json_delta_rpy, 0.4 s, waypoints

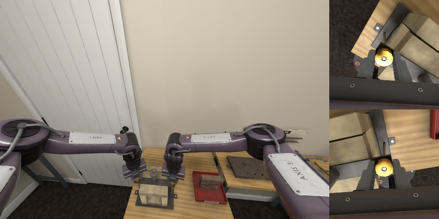R 456 -83 177, 1 0 -100, -30 -95 0, 29. L 491 110 177, 0 1 -100, 32 -95 -1, 29. Base. Camera 149 -8 815, 86 -9 -51, -10 -99 0

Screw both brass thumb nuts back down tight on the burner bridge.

{"right": {"position": {"x": -3.1, "y": 0.6, "z": -0.8}, "rotation": {"roll": 0.2, "pitch": 0.8, "yaw": -55.5}, "grip": 0.13}, "left": {"position": {"x": -1.0, "y": -2.0, "z": -0.8}, "rotation": {"roll": -0.5, "pitch": 0.1, "yaw": -55.9}, "grip": 0.13}, "base": {"forward": -0.2, "left": -0.1, "turn_left": 0.0}}
